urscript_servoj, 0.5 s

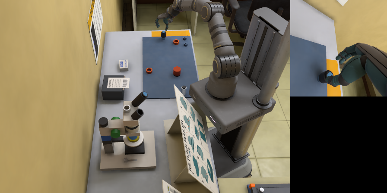R joints 107 55 17 67 16 31 -50, 53 -600 109, 0 0 -100, 46 -89 0, 46, tips 12 10 105, 18 69 105, 3 69 105. Torso joints 574. Base. Camera 792 702 1225, -27 -59 -76, -89 45 -3
servoj([1.8680, 0.9513, 0.2895, 1.1672, 0.2812, 0.5331, -0.8715])
rq_move(109)
set_thumb([0.012, 0.010, 0.105])
set_index([0.018, 0.069, 0.105])
set_middle([0.003, 0.069, 0.105])
set_torso([0.574])
set_base([0.000, 0.000, 0.0000])

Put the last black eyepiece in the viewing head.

servoj([1.8709, 1.0229, 0.2712, 1.1018, 0.2851, 0.5217, -0.8615])
set_index([0.017, 0.069, 0.105])
set_middle([0.004, 0.069, 0.105])
set_base([0.000, 0.000, 0.0002])
